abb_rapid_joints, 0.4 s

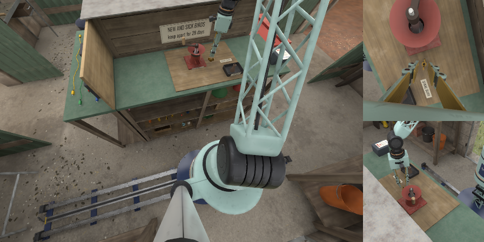R joints 20 45 95 6 43 92, 805 -254 87, -1 8 -100, 90 -44 -5, 33. Torso joints 157. Camera 38 195 703, 40 -11 -91, -26 -97 0
MoveAbsJ [19.9,44.8,94.9,6.2,42.7,91.7], vmax, fine, tool0;
g_MoveTo 33.3;
Set_torso [156.7];

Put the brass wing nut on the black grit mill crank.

MoveAbsJ [18.3,45.3,97.2,0.3,37.4,97.6], vmax, fine, tool0;
